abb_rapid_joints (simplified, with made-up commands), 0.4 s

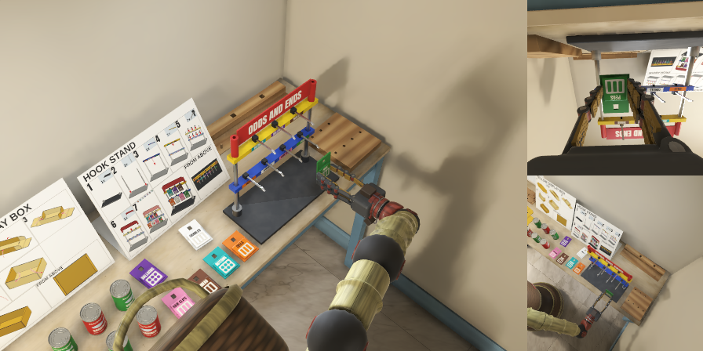R joints 61 27 61 48 98 76 -136, 610 -506 106, 97 23 -8, -23 97 -1, 50. Torso joints 59. Base. Camera -220 281 1481, 53 -35 -78, -54 -84 1
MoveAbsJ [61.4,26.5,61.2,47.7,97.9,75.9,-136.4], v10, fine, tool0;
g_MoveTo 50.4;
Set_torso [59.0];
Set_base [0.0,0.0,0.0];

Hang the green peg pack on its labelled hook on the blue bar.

MoveAbsJ [60.1,32.3,58.7,43.0,102.3,78.1,-135.8], v80, fine, tool0;
g_MoveTo 46.9;
Set_base [-0.1,0.2,0.0];
